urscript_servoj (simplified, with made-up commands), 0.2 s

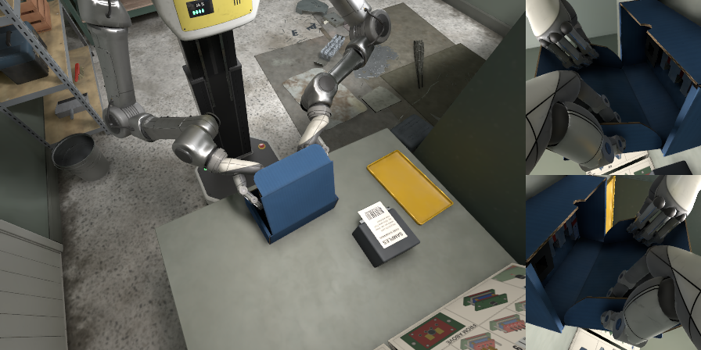R joints 7 22 -32 119 19 -42 -64, 610 -101 141, 88 -1 -48, 4 100 4, 0, tips 18 46 132, 23 60 134, 6 60 134, -11 63 129. L joints 25 44 -64 115 -24 -38 4, 597 99 140, 87 12 -48, -16 99 -5, 0, tips 18 -47 132, 24 -60 134, 6 -60 134, -11 -68 131. Torso joints 879. Base. Camera 876 -201 766, -47 19 -86, 43 90 -3
right: servoj([0.1250, 0.3884, -0.5581, 2.0777, 0.3257, -0.7331, -1.1198])
right: rq_move(255)
right: set_thumb([0.018, 0.046, 0.132])
right: set_index([0.023, 0.060, 0.134])
right: set_middle([0.006, 0.060, 0.134])
right: set_ring([-0.011, 0.063, 0.129])
left: servoj([0.4359, 0.7757, -1.1215, 1.9993, -0.4162, -0.6642, 0.0724])
left: rq_move(255)
left: set_thumb([0.018, -0.047, 0.132])
left: set_index([0.024, -0.060, 0.134])
left: set_middle([0.006, -0.060, 0.134])
left: set_ring([-0.011, -0.068, 0.131])
set_torso([0.879])
set_base([0.000, 0.000, 0.0000])

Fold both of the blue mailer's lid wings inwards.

right: servoj([0.0308, 0.3611, -0.5749, 2.0291, 0.2403, -0.5046, -1.2330])
right: set_thumb([0.020, 0.071, 0.119])
right: set_index([0.022, 0.044, 0.127])
right: set_middle([0.006, 0.057, 0.133])
right: set_ring([-0.011, 0.064, 0.129])
left: servoj([0.2706, 0.6808, -1.0066, 1.8985, -0.7471, -0.5273, 0.1096])
left: set_thumb([0.021, -0.073, 0.119])
left: set_index([0.022, -0.044, 0.127])
left: set_middle([0.006, -0.054, 0.131])
left: set_ring([-0.011, -0.070, 0.130])
set_base([0.000, 0.000, 0.0002])
